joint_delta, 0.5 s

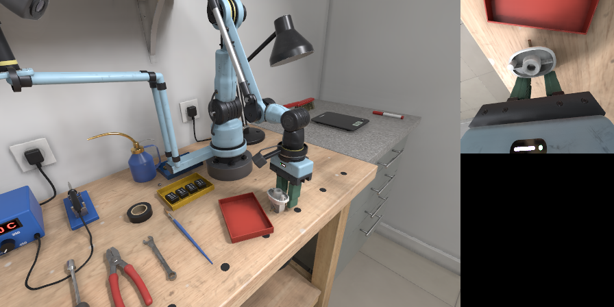R joints 1 9 152 -3 90 -83, 254 -15 23, -1 -6 -100, -99 14 0, 28. Camera 543 -415 416, -70 54 -46, 64 77 -7

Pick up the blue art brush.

R454341283491510618500
